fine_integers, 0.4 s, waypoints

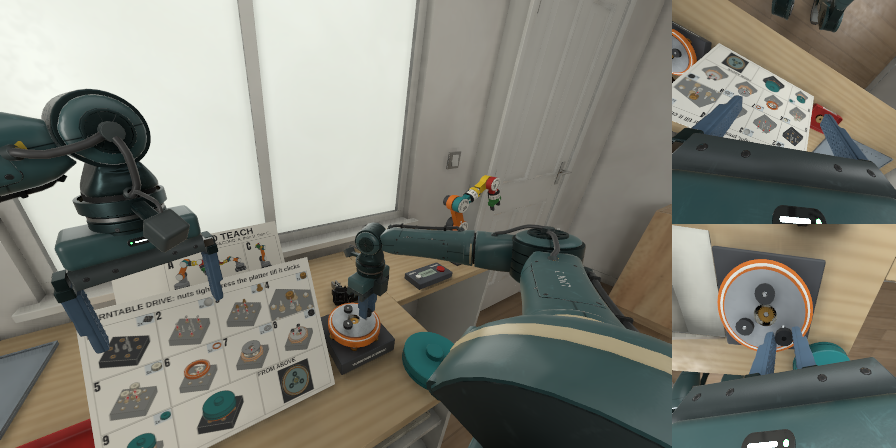R 411 -459 111, 0 0 -100, 6 -100 0, 24. L 412 -65 356, 0 0 -100, 0 100 0, 110. Base. Camera 98 -62 576, 68 -62 -40, -67 -74 0
41103,-45854,11144,31366,1012,38,2366,41190,-6465,35587,-26,31410,-1,11000,0,0,0

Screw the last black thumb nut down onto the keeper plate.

41096,-45712,10146,31364,989,32,1880,41184,-6467,35589,-25,31410,-2,11000,-6,3,0
